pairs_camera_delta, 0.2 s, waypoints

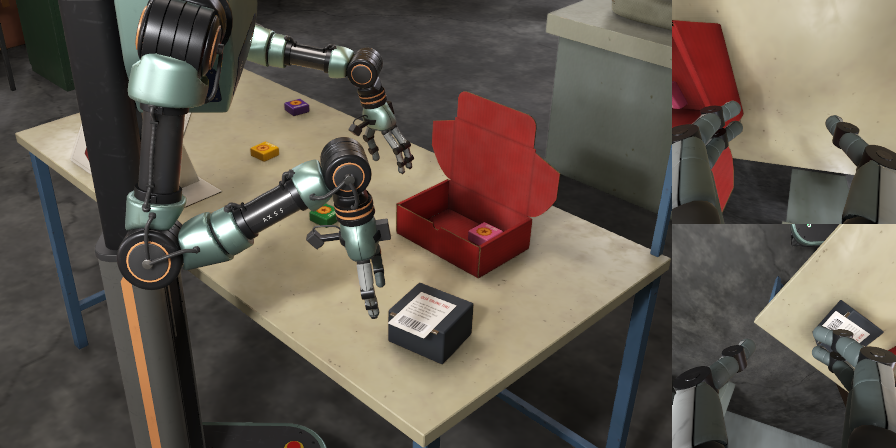R 59 112 1392, 19 84 51, 4 -52 85, 60, tips 0 -39 145, 12 38 146, -12 38 146. L 125 -149 2018, 26 83 50, -59 -27 76, 89, tips 0 53 146, 12 -53 147, -12 -52 146. Base. Camera 1048, -3 -85 -52

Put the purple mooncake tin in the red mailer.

R: position x=-1 y=-2 z=+1 grip=+1 thumb thumb_x=+0 thumb_y=+0 thumb_z=+0 index index_x=+0 index_y=+0 index_z=+0 middle middle_x=+0 middle_y=+0 middle_z=+0 | L: position x=-1 y=+0 z=+0 rotation rx=+0.0 ry=-0.5 rz=-0.3 grip=+1 thumb thumb_x=+0 thumb_y=+0 thumb_z=+0 index index_x=+0 index_y=+0 index_z=+0 middle middle_x=+0 middle_y=+0 middle_z=+0 | base forward=-52 left=+101 turn_left=+7.1
